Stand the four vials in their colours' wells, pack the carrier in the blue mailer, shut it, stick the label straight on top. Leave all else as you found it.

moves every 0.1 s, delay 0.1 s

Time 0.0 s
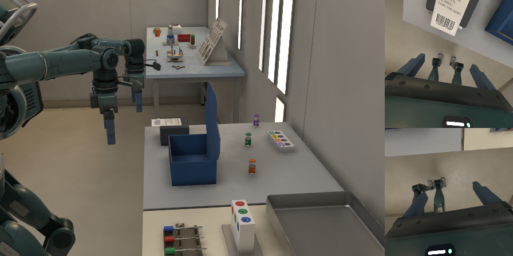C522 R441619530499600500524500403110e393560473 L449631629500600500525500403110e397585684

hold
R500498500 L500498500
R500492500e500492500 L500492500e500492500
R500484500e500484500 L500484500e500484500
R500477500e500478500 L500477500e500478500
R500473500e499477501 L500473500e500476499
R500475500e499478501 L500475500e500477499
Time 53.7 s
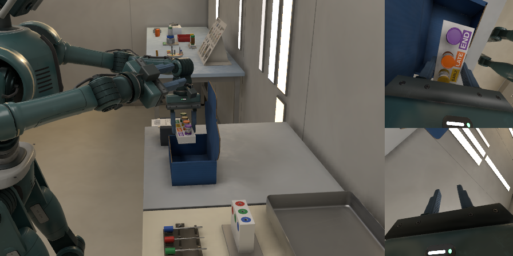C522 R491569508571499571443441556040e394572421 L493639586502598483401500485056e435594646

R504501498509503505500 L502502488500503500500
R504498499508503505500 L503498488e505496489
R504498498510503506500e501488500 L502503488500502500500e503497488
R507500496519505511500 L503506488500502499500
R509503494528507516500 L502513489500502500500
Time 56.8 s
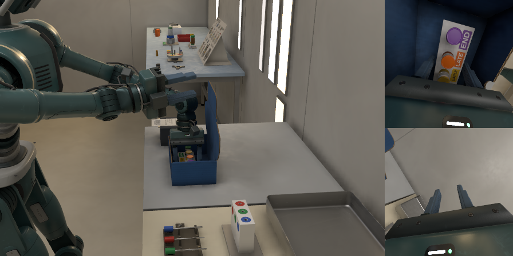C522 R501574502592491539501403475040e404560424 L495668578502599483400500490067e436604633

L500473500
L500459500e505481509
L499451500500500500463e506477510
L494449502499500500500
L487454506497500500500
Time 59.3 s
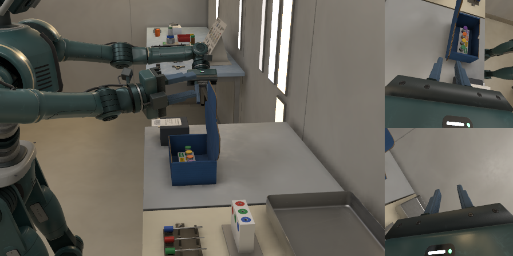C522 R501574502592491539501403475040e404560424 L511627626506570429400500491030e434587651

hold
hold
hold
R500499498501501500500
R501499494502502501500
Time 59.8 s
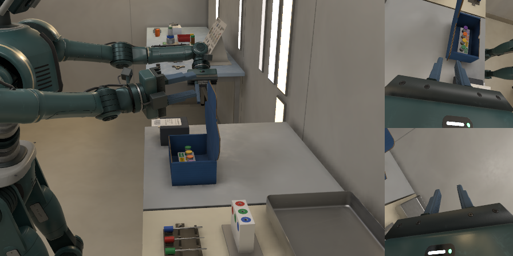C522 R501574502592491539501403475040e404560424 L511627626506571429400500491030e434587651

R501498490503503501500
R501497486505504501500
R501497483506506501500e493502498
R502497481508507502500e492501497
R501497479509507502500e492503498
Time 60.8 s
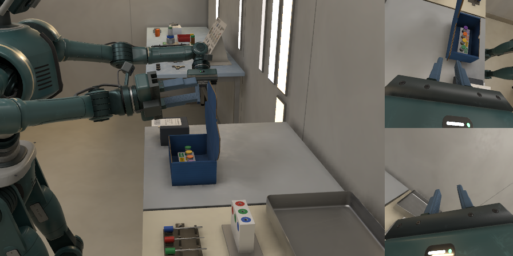C522 R501572483598489514498415447040e396566422 L511627626506571429400500491030e434587651

R499506477517509504500
R498508481519508504500e495514499
R498510485520508505500e498517500 Le500500500
R499512491519507505500e501519500
R499513496521506505500e506521503
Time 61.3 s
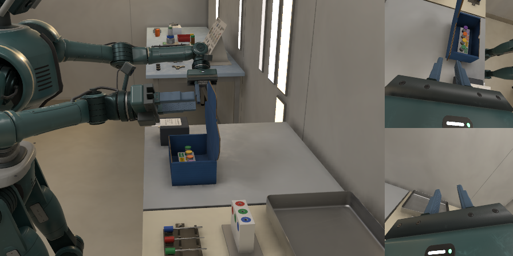C522 R500576473600494497494435424040e393574421 L511627626506571429400500491030e434587651

R499516502522504506500e507523504
R500515508520503506500e511520505
R500514512518502506500e513515505
R501513518517501506500e516513505
R500512522516499507500e517512507
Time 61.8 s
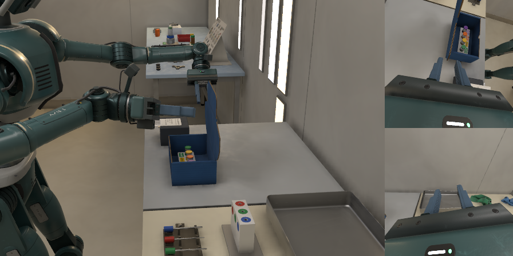C522 R500584476599507490493467406040e398584423 L511627626506571429400500491030e434587651

R500510526514498507500e519511508
R499509528513498507500e521509509
R498507529511497507500e521505509
R498506529509497506500e521503509
R497505527507497506500e520499508
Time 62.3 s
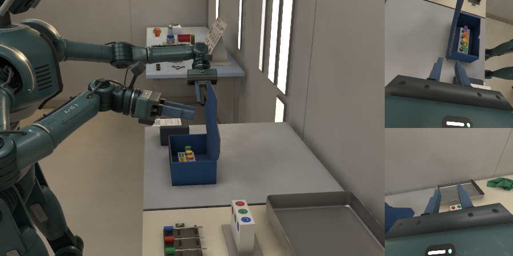C522 R500588490598521497500489401040e408589427 L511627626506571430400500491030e434587651

R496504526506497506500e519497508
R495503525504496505500e517496508
R495502523503496504500e516495509
R496502520502497504500e515495508
R496501517502498504500e513494506
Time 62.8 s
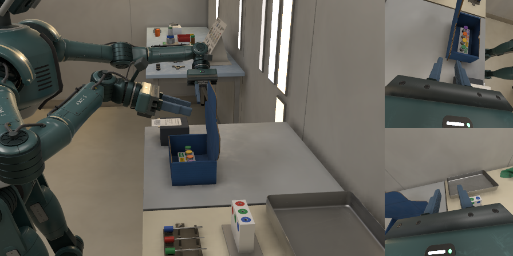C522 R498590503595530505506498400040e418588431 L511627626506571429400500491030e434587651

R496501514501498503500e510494504
R497501511501498502500e508495505
R498500508e506496503
R498500504500499501500
R499500502
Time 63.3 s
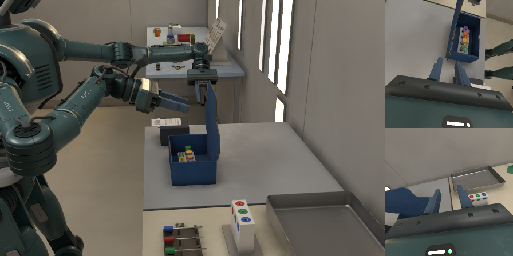C522 R496590510594533508509500400040e423585434 L511627626506571429400500491030e434587651

R500501501500500501500
R500500500
hold
hold
R504500511500500498500
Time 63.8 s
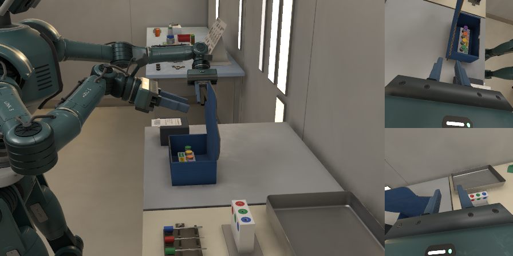C522 R496590510594534508509500400040e423585434 L511627626506571429400500491030e434587651

R509500524500500497500
R514501537501500496500
R517500543501500495500
R518500547500500494500e534514542
R518500548500500493500e531510545
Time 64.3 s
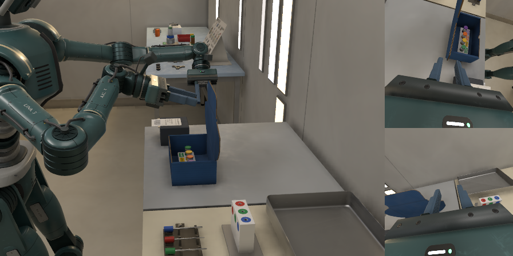C522 R502591526596528508509500400040e435591446 L511627626506571430400500491030e434587651

R517500548501500493500e526509545
R517500549501500494500e523507546
R518499548501500494500
R518499548500499494500
R518500548500499494500
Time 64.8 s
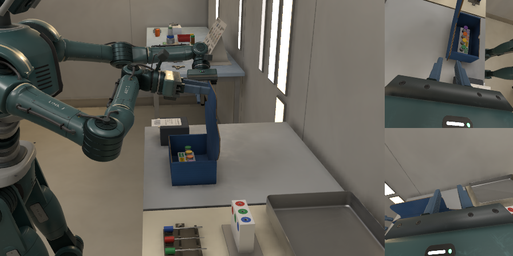C522 R512590551598516508508500400040e449595471 L511627626506571430400500491030e434587651

R518500548501499494500e510501546
R517500546501500494500e507499544
R515501541501500495500e504498540
R510506529501500496500
R506510515
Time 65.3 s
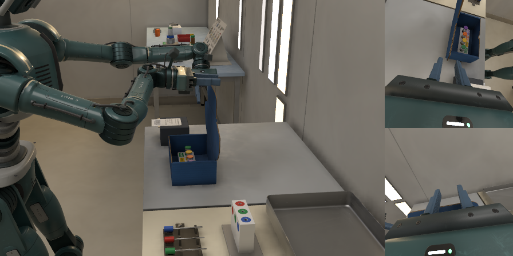C522 R521591575599506508508500400040e454596494 L511627626506571429400500491030e434587651

R503509505
R501503501500499500500
hold
R500500499
L500501499500500500497
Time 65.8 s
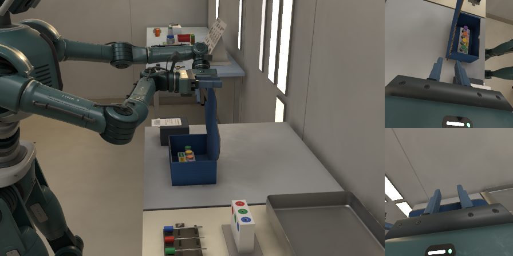C522 R522593577599505509509500400040e454597498 L511627626506571429400500491030e434587651

R501501500 L500505495
R502501500 L501510490
R502502500 L502514486500500501497
R501503500 L503515485
R500504500 L502514487500500500497
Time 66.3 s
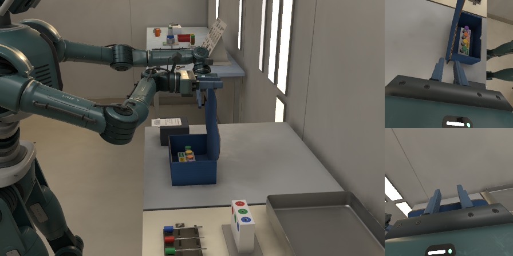C522 R522594577599505509509500400040e454598498 L512631622506571429400499491024e434589650

R500504500 L501510491
L501505494500500500497
hold
R500500500
L500500501500500500497
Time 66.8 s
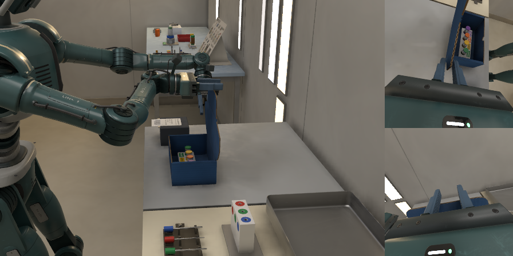C522 R522595577599505509509500400040e453598498 L512635618506571429400499491018e435592648

hold
L500500500500500500497
hold
L500500500500500500497
hold
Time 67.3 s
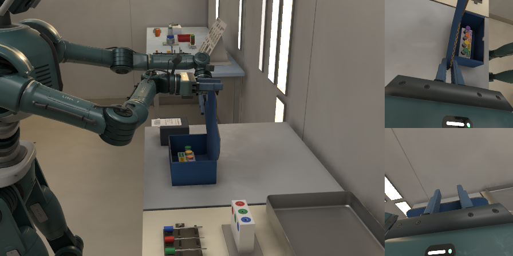C522 R522595577599505509509500400040e453598498 L512635618506571429400499491008e435591647

L500500500500500500497
hold
hold
R498502500500500499500 L499500500
R496503500500500498500 L499500500500500499500
R492503499500500495500 L498500500500500497500
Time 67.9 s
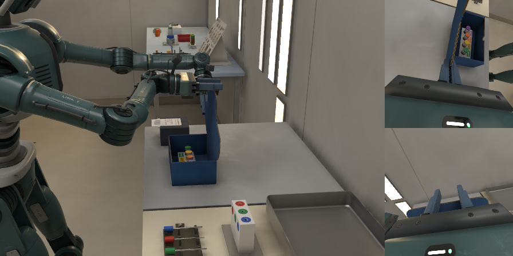C522 R522595577599504509509500400040e453598498 L512635618506571429400499491003e435592648

R487500498501500491500 L498500500501500497500
R483500498501500488500 L498500500501500497500
R481501498501500487500
R478504498501500487500e496508496
R477508498501500489500e496509497
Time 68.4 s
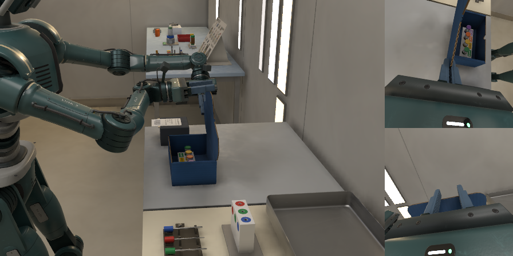C522 R515596576599488509509500400040e451603496 L511635618509571430400504491003e431594652

R478513498501500493500e495510498
R481518498500500497500
R484524498
R488529498499500504500
R492533499499500507500
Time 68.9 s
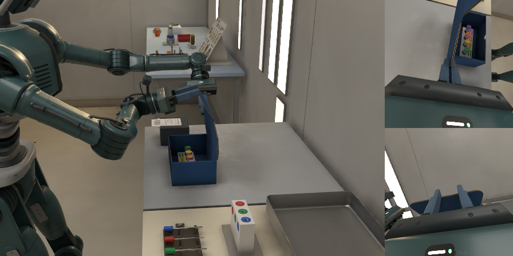C522 R504599575596473509509500400040e449607495 L511635618510571430401504491003e431594651

R496532499499500509500
R499531500498500511500e496507500
R503528500498500513500
R506523501499501512500
R506517500499501509500
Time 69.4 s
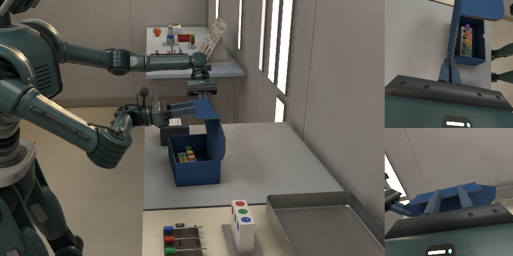C522 R501614575599488510510500400040e446612495 L512635618509571430401504490003e431594651

R502504500499500507500
R499492499499500506500
R499480500499500506500
R501475500499500507500e509486500
R506472500499500510500e511482502
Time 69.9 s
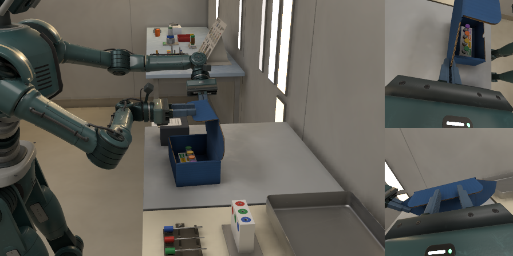C522 R502614575600501509509500400040e446612495 L512635618509571430401504491003e431594652

R510473500498499511497e510482501
R509480498498496508500
R507487493497492505500
R507491487495488503497
R509490484494485504500
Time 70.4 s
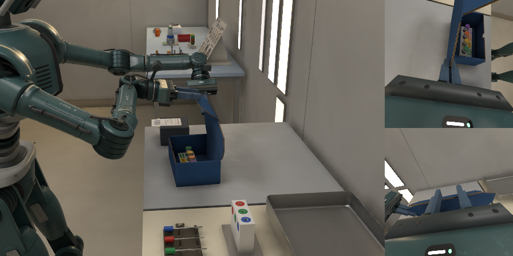C522 R505602574598516515515498401037e451604491 L512635618509571430400504491003e431594652

R509489482493483504497
R509490482493482505500e497475455
R509492482493482505500e495472457
R509494481493482505500
R508497481493482505500
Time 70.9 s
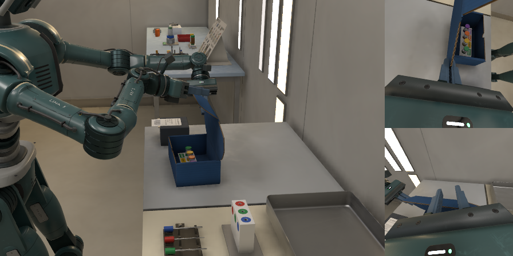C522 R510597565588527540544489411031e450593469 L511635618509571430400504491003e431594652

R508498480493483505500
R508501480493483505500
R508504480493482505500
R507506481493482505500
R507507482494484505500
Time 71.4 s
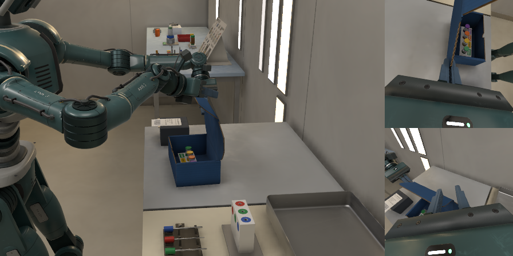C522 R514597554568541561571484431031e444579453 L511635618509571430400504491003e431594651

R506511484494484505500e496488494 Le499500500
R505514485493484504500e498500497
R503519486493483505500 Le501498501
R502520487493482505500
R501522488493481505500
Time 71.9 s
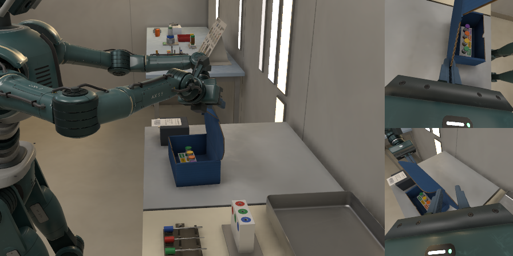C522 R517604545545553572588484456031e442574450 L511635618509571430400504491003e431594652

R501524488493482505500
R502525488493482505500
R502525488493482504500
R502524488493483504500
R502523488493484504500
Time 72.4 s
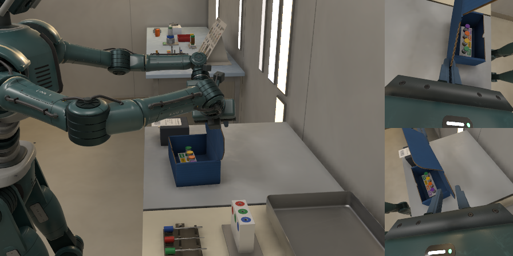C522 R518616539515565575599490489031e447581457 L512635618509571430400504491003e431594652

R501521491495487503500
R500519494497492502500
R500514497498496501500
hold
hold
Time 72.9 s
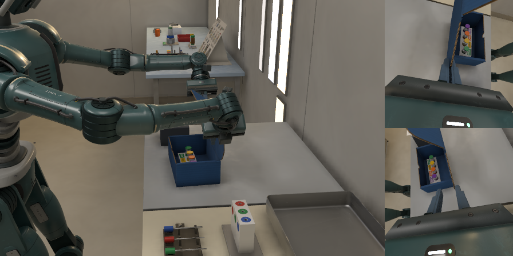C522 R519626535497570571599495510031e451584467 L512635618509571430400504491003e431594652

hold
R507505503500498502497
R511510507500497503500
R507514514500497502497
R501516516
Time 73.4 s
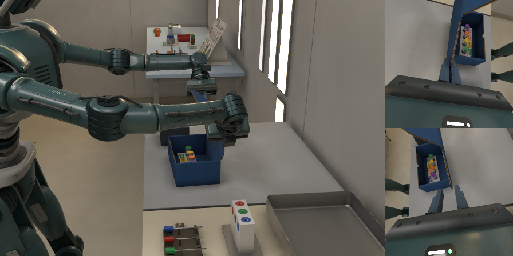C522 R521628536494571571599497512028e453584474 L511635618509571430400504491003e431594652

R499516514500500500497
R499513512
R499507507500500500497
hold
hold
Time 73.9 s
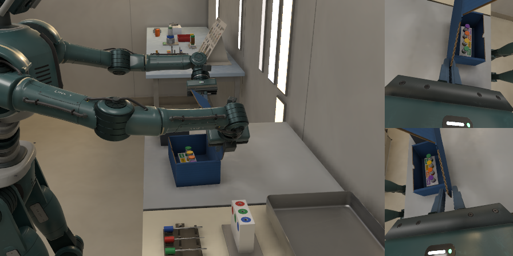C522 R521635543492570571599497513019e455587480 L511635618509571430400504491003e431594652

R500500500499500500497
hold
R500500500500500500497
hold
R501500500500500500497
